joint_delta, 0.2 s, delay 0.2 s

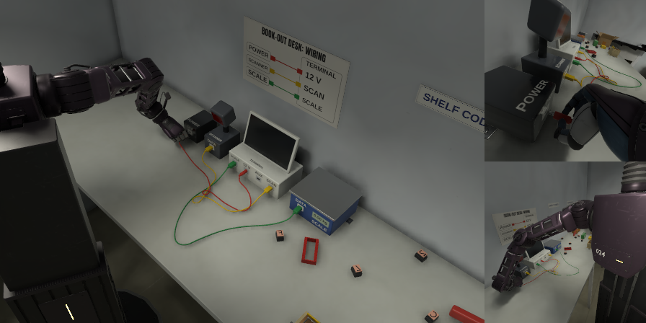R joints 65 46 -126 57 -103 73 14, 374 -495 34, 16 -41 -90, -93 -36 0, 3, tips 15 26 91, 16 45 93, 6 37 54, -8 36 48, -18 35 44. Torso joints 849. Base. Camera -952 -224 1139, 69 -26 -68, -35 -94 1

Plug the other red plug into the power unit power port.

R495498502484501492491497t500505498i501493496m500500499l500500499 B500500500
